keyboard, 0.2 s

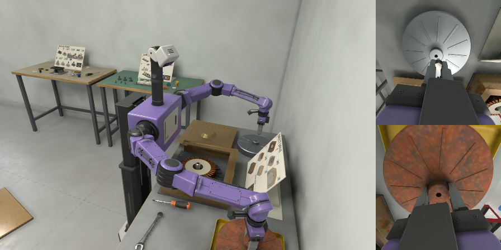R 269 836 607, 0 100 1, -1 1 -100, 48. L 518 800 1432, 0 100 0, -38 1 -93, 16. Base. Camera 941, 2 47 88, 100 -3 0

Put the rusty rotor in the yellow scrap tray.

R> f17 x10 L> x16
